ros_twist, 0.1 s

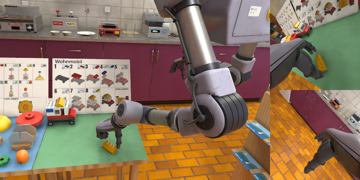R 491 -317 148, 0 0 -100, 100 0 0, 96, tips 15 -12 123, 26 105 124, 5 106 125, -16 106 122, -40 102 103. L 198 303 46, 0 -1 -100, -94 -33 0, 76, tips 15 -1 124, 25 -92 125, 5 -92 125, -11 -40 66, -27 -37 59. Base. Camera -393 585 597, 76 -49 -43, -52 -85 7

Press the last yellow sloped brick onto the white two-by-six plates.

right_twist: {linear: {x: 0.000, y: 0.000, z: 0.000}, angular: {x: 0.00, y: 0.00, z: 0.00}}
right_gripper: {position: 0.096}
right_thumb: {thumb_x: 0.000, thumb_y: 0.000, thumb_z: 0.000}
right_index: {index_x: 0.000, index_y: 0.000, index_z: 0.000}
right_middle: {middle_x: 0.000, middle_y: 0.000, middle_z: 0.000}
right_ring: {ring_x: 0.000, ring_y: 0.000, ring_z: 0.000}
right_little: {little_x: 0.000, little_y: 0.000, little_z: 0.000}
left_twist: {linear: {x: -0.009, y: 0.010, z: -0.079}, angular: {x: 0.00, y: 0.00, z: 0.00}}
left_gripper: {position: 0.076}
left_thumb: {thumb_x: 0.000, thumb_y: 0.000, thumb_z: 0.000}
left_index: {index_x: 0.000, index_y: 0.000, index_z: 0.000}
left_middle: {middle_x: 0.000, middle_y: 0.000, middle_z: 0.000}
left_ring: {ring_x: 0.000, ring_y: 0.000, ring_z: 0.000}
left_little: {little_x: 0.000, little_y: 0.000, little_z: 0.000}
cmd_vel: {linear: {x: 0.000, y: 0.000}, angular: {z: 0.00}}
